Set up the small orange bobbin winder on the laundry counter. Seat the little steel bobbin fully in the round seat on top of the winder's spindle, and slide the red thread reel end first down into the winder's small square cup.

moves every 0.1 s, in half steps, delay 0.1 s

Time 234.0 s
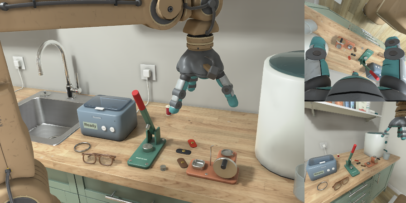C524 R524570409500600500408500539133t500420620i570540620m430540620e423511367

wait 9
R498502502
R495514511t500504500i497498500m503498500
R488530521t500507500i494496500m506496500
R482550534t500510500i491495500m508495500
R475566547t500511499i491495499m509495499
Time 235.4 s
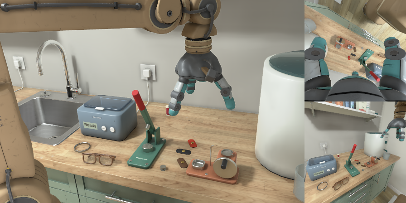C524 R522575412500600500408500539129t500425620i565537620m435537620e423511367

R472580555t500511499i491495499m509495499
R469586562t500511499i491495499m509495499
R467588564t500511500i491495500m509495500
R467588564t500511500i490494500m510494500
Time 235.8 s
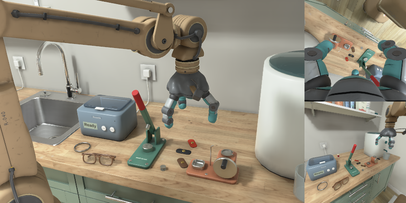C524 R517589422500600500408500539107t500437619i555532620m444532620e426511368

R469588562t500511500i490494500m510494500
R469588562t500512499i490494500m510494500
R467588562t500512496i490494497m510494497
R467590564t500512494i490494495m510494495
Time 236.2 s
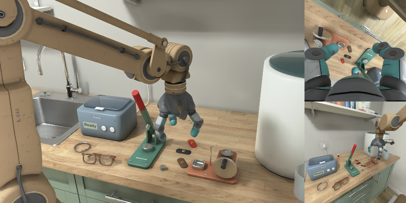C524 R509610436500600500408500539078t500452619i543525620m456525620e435512377

R469590564t500511492i490494492m510494492
R468588560t500511493i490494492m510494492
R472582555t500511496i490494495m510494495
R475574547t500504498i495497497m505497497
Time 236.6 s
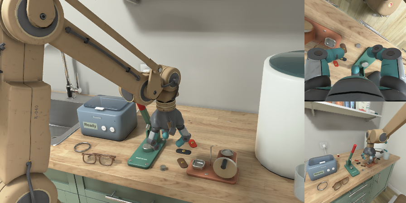C524 R503629449500600500408500539051t500466611i532518612m468518612e445516389

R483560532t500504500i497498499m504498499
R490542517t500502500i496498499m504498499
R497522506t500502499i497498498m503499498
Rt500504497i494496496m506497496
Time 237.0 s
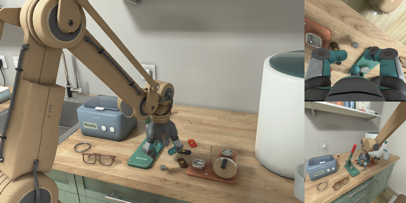C524 R500640455500600500408500539040t500471610i527515610m473515610e449520397

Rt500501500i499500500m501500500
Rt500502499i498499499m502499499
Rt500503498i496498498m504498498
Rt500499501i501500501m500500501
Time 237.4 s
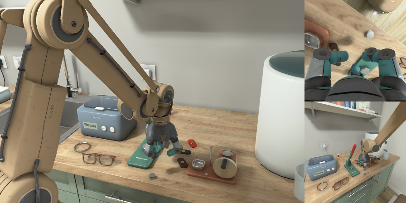C524 R500641455500600500408500539034t500473608i524514608m476514608e449520397

R493500495500502500500m499501502
R484504486500508500500
R477506476500516500500
R473510471500526500500
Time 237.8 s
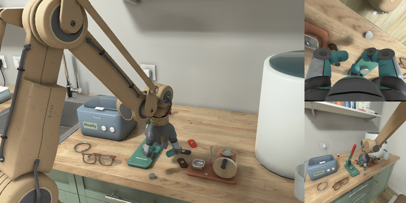C524 R498641453500600500410500543035t500472609i524514609m476514609e448519396

R473514473500532500500
R475518475500534500500
R480522478500532500500
R482526482500532500500
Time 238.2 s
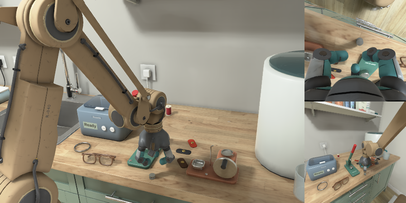C524 R492645448500600500421500562036t500472610i524514609m476514610e447519395

R487530487500532500500
R491534491500530502500
R493534495500522502500
R498530496498514500500
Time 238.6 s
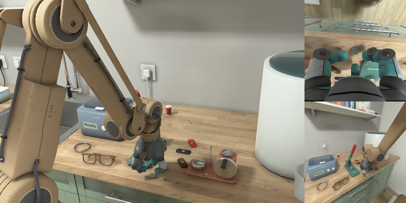C524 R490651445500600501437499577036t500472610i524514609m476514610e451521399

R500520498
R500508500500502500500
hold
hold
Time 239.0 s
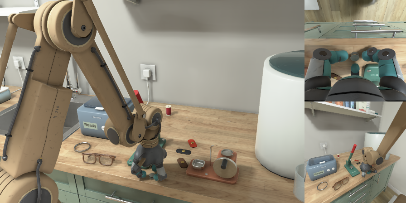C524 R490655445500600500440500580036t500472610i524514609m476514610e452523401

Rt500502500i499499501m502499500
Rt500505500i496498500m504497500
Rt500505500
Rt500505500i495497500m505497500
Rt500505500i496498500m505497501
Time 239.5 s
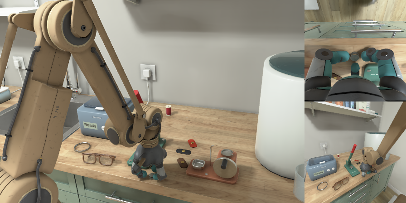C524 R490655445500600500440500580028t500476610i522512609m479512610e452523401

Rt500505500i495497502m506497503
Rt500505500i494497503m506497502
Rt500505500i494497502m506497500
Rt500505500i494497500
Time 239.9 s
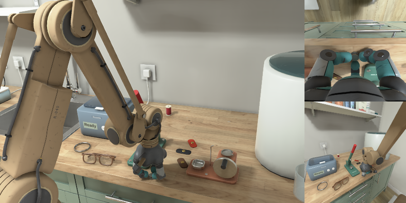C524 R490655445500600500440500580017t500481610i517510612m484509613e452523401

Rt500505499i495497498m504498498
Rt500501499i498499498m502499499
Rt500501497i497498496m503498497
hold
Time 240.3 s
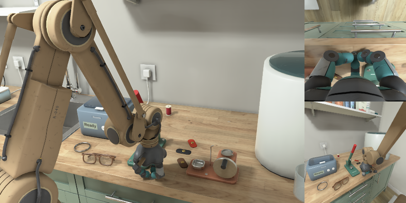C524 R490654445500600500440500580012t500484610i514508613m486508612e452523401

hold
Rt500503498i496498497m504498497
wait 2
R500488500
R502474500
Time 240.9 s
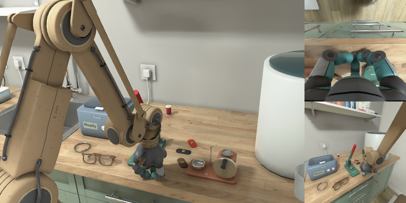C524 R490655445500600500440500580012t500483610i514508612m486508612e452523401

R508456499
R520444498
R544436497
R566436499
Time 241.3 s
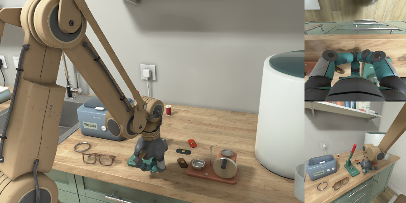C524 R493645445500600500440500580012t500484609i514508612m486508612e447518393

R584444499
R594454498
R600464497
R602468499
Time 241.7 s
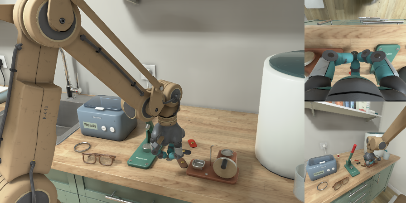C524 R510634445500600500440500580012t500484609i514508612m486508612e450518390

R602470499
R602470499
R602472497
R600476497
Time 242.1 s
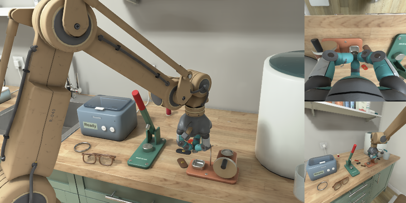C524 R531628444499600500440500580012t500484609i514508612m486508612e459522391

R592480498i497498497m504497496
R580486499
R556498498
R534510498
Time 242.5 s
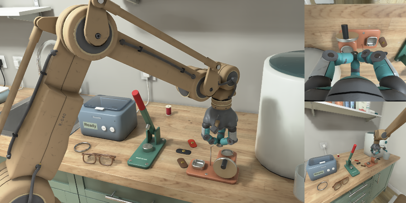C524 R549624444499600500440500580012t500484609i514508612m486508612e467527393

R514510498
hold
hold
hold
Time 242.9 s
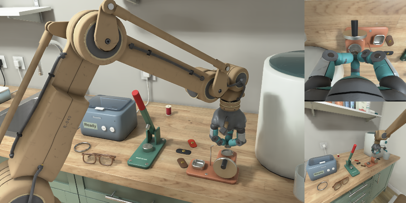C524 R552626444500600500440500580012t500484609i514508612m486508612e469528394

Ri498498498m504497496
R500502500
R500512500
R502526502
R502530502
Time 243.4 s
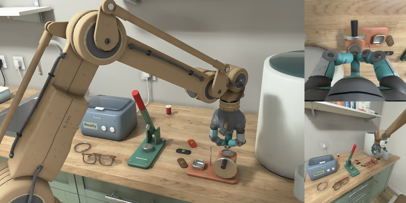C524 R552627444500600500440500580012t500484609i514508612m486508612e470529395

R500528500t500502498i499499499m502497497
R500522500i499499499m502497497
R500516500i499499499m502497497
R500510500i499498499m502497497
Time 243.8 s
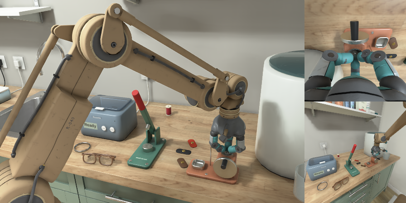C524 R552633444500600500440500580012t500484609i515509612m487508612e472531396

hold
Ri498498499m503497497
Rt500503498i498497499m504496497
Rt500502498i498498499m503497497
R500502500t500501499i499499499m501499499
R500500500t500499500i500500499m499500499
Ri501501498m498501498
Rt500498500i502501497m498501497
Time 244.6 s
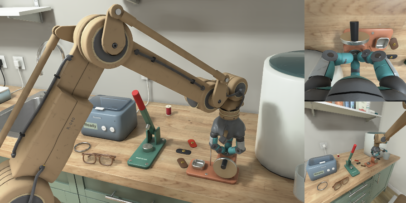C524 R552633444500600500440500580013t500483609i515509611m486508611e472531396

Ri503502498m497502498
Rt500496500i504503499m496502499
Rt500494500i505503500m495503500
hold
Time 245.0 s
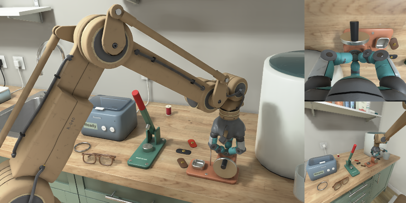C524 R552633444500600500440500580019t500480609i518510609m483510608e472531396

Rm497502501
Rt500498501
hold
hold
R498484504t500496500i503502500m496502500
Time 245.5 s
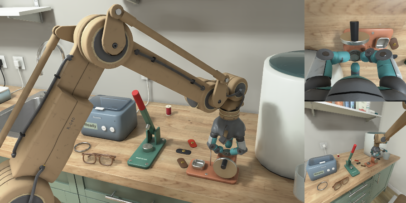C524 R552633444500600500440500580027t500476610i521512609m480512609e472531396

R498470514t500493500i506504501m493504501
R491468543502504498500t500492500i508504501m492505501
R484476572504508498500m494504500
R480486595506512495500i504502500m496502500
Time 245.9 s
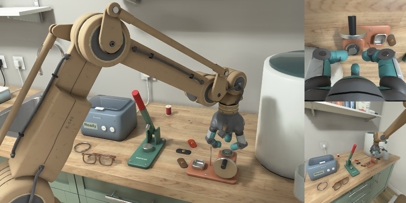C524 R551628450501600501441500581040t500469610i526515610m474515610e470530398

R479496605507514493500
R475502607509516491500
R473506608509518491500
R471506606511520491500
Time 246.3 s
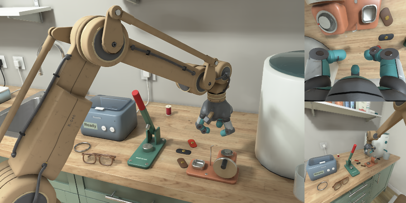C524 R547628471506600505450499587046t500467610i529517610m471517610e468533406

R470506608511520489500
R465506604511520489500
R463506605513522489500
R459506603513522489500
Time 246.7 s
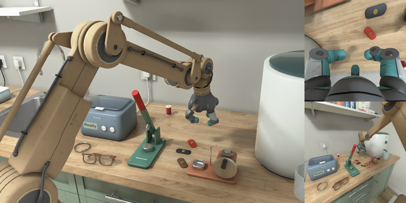C524 R540629493515598510463496593046t500467610i529517610m471517610e465537415

R459506603513522489500
R457506601513522489500
R455508600513522489500
R453508600511522491500
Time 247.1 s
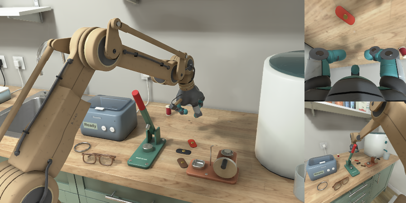C524 R532631515525596516478490597046t500467610i529517610m471517610e461542424

R451506600511520491500
R453506600511518491500
R450508598511518491500
R451510600509518491500
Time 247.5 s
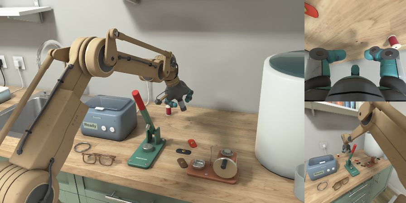C524 R522632535533592518491484598046t500467610i529517610m471517610e457552435

R452510598507516491500
R455512589505510493500
R460514577506506495500
R472518555
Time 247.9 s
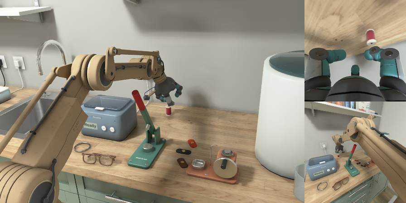C524 R512635555540590518500480598046t500467610i529517610m471517610e452568446

R485518532
R493512513
hold
R500500500
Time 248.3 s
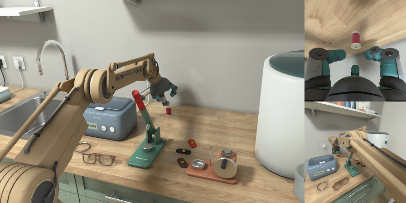C524 R509638561541589519501479598046t500467610i529517610m471517610e452575449

hold
R502502500
R506514501
R511528505
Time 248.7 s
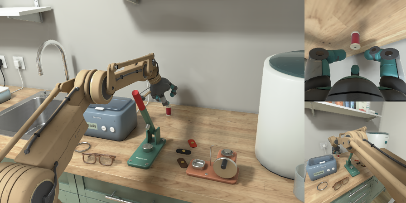C524 R509638561541589519501478598046t500467610i529517610m471517610e452576449

R511546505
R506556503
R502548502
R502536500
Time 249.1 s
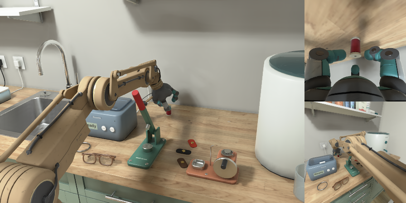C524 R511648562541589519501478598046t500467610i529517610m471517610e453583451

R500518500
hold
hold
R500498498
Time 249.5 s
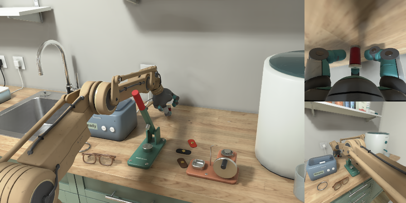C524 R511652563541589519501478598046t500467610i529517610m471517610e453585451

Rt500502500i498499500m502499500
Rt500505500i496497500m504497500
Rt500505500
Rt500505500i495497500m505497500
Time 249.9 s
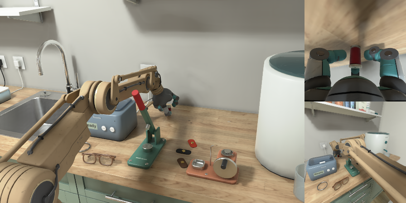C524 R511651562541589519501478598041t500470610i527515610m473516610e453585451

Rt500505500i495497500m505497500
Rt500505500i495497500m505497500
Rt500505500i495497500m505497500
Rt500505500i495497500m505497500
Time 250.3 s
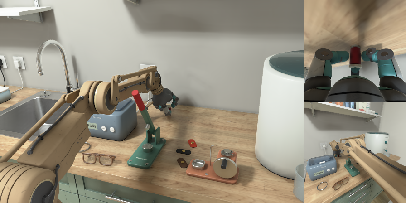C524 R511651562541589519501478598029t500475610i522513610m478513610e453585451

Rt500501499i498499499m501499499
Rt500502497i496498496m503498496
Rt500504496i494497494m505497495
Rt500503498i496497496m504498497
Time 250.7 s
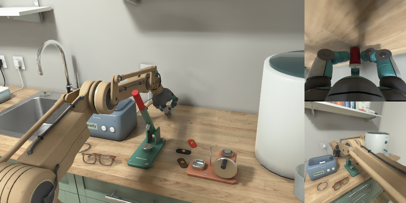C524 R511651562540589519501478598027t500477609i521512610m480512609e453585451

hold
Rm502499499
hold
hold
R500486500
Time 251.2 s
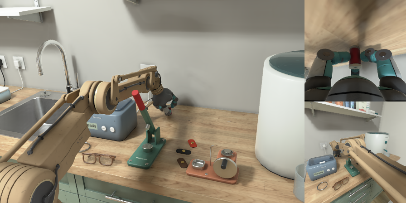C524 R511651562540589519501478598026t500477609i521512610m480511609e453585451

R500468498
R505446491
R514432482
R532430458
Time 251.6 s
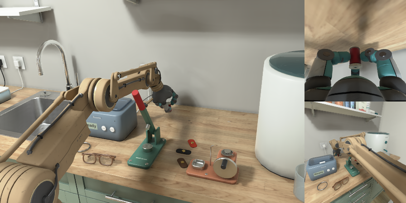C524 R512644561540589519501479598026t500477609i521512610m480511609e454578449

R547438436500498500500
R562456419
R567474410500498500500
R566488406500498500500
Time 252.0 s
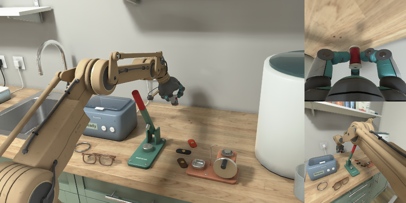C524 R522633548540589520500478598026t500477609i521512610m480511609e457559439

R560494403500498500500t500503498i496497496m501499500
R551496398498498500500
R541496393498496500500
R528496390i495496496m503499499
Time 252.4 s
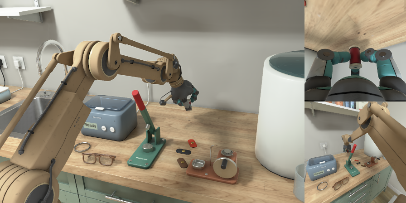C524 R534632528540589521498478598026t500477609i520512609m480512609e461546428

R518496387500498500500t500503497i495496495m504498498
R510496386500498500500t500504497i495496495
R504496387i495496495
R496496386498498502500
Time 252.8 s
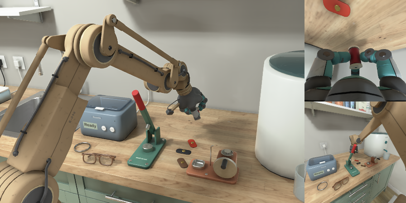C524 R537631504540589522496478597025t500477609i520512609m480511609e460534415

R490496386t500503498
R486498387498496500500
R486500387
R484502387
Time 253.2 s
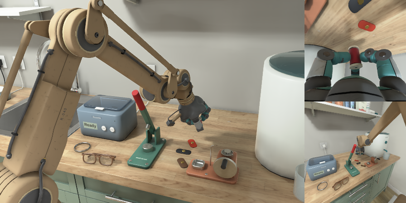C524 R535631481539589523493478597025t500477609i520512609m480511609e456525402

R484504389
R485512397500498500500
R486520411
R492528443
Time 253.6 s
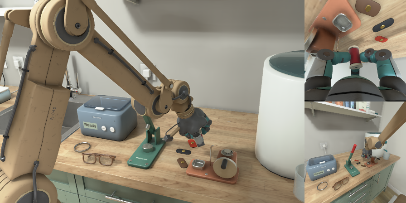C524 R532633459539589523492478597025t500477609i520512609m480511609e452520392

R497530472
R499520492
Rt500502499i497497497m502499499
Ri497497497
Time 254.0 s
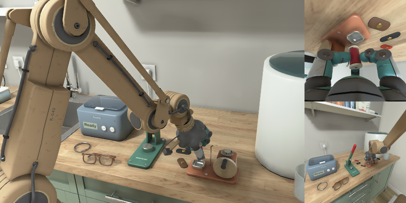C524 R531638453539589523492478597025t500477609i520512609m480511609e454520393

Ri497497497
R500502500498498502500i497497497
R500508500499490512500
R500516500502482520500
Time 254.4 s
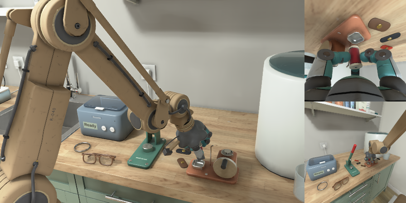C524 R531638453537590523491479597025t500477609i520512609m480512609e455521393

R500520500503478526500
R500522500503478524500
R500524500502484516500t500503498i496497497
R500526500t500502498i497497497
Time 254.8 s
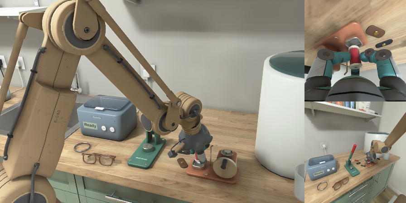C524 R531642453519594529481475595025t500477609i520512609m480512609e461524394

R498526500i497497497
R498522500i497497497
R500512498i497497497
hold
